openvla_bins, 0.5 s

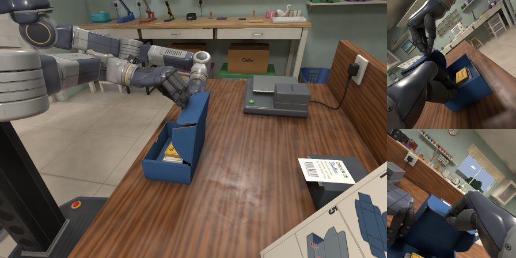R -28 -76 603, 62 72 31, 75 -44 -49, 0, tips 13 43 124, 21 50 126, 4 52 125, -13 52 122, -28 54 109. L -20 -32 737, -6 100 7, 21 -6 98, 0, tips 14 -40 124, 21 -49 125, 4 -51 124, -13 -51 122, -26 -52 107. Base. Camera 448, -4 -84 -54

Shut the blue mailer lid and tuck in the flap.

125 93 110 139 98 175 87 127 111 129 128 144 127 128 141 128 128 140 128 128 140 128 128 128 128 128 128 128 1 128 128 128 128 128 128 128 128 128 128 128 128 128 128 128 128 128 128
